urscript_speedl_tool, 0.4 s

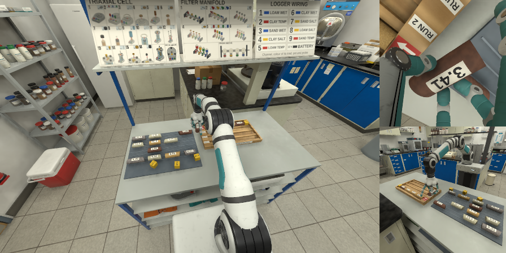R 60 700 766, 0 100 0, -100 0 2, 32, tips 0 -26 146, 90 -29 145, 12 19 145, -12 19 146, -90 -29 145. Base. Camera 1663, 0 68 73, 100 0 0

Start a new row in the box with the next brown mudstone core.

speedl(in_tool([-0.042, -0.222, 0.008, 0.01, -0.01, 1.70]), a=5)
rq_move(227)
set_thumb([0.000, 0.000, 0.000])
set_index([0.000, 0.000, 0.000])
set_middle([0.003, 0.000, 0.000])
set_ring([0.000, 0.000, 0.000])
set_little([0.000, 0.000, 0.000])
set_base([0.000, 0.000, 0.000])
